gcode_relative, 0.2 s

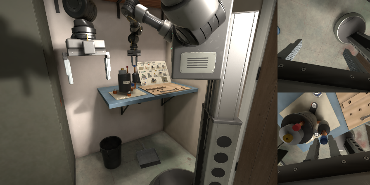R 441 -439 272, 0 0 -100, -92 -39 0, 24. L 402 299 283, 0 0 -100, -73 -69 0, 110. Base. Camera 145 687 356, 22 -93 -28, -97 -22 -3

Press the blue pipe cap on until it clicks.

T1 G91 G1 X0.0 Y0.0 Z7.1
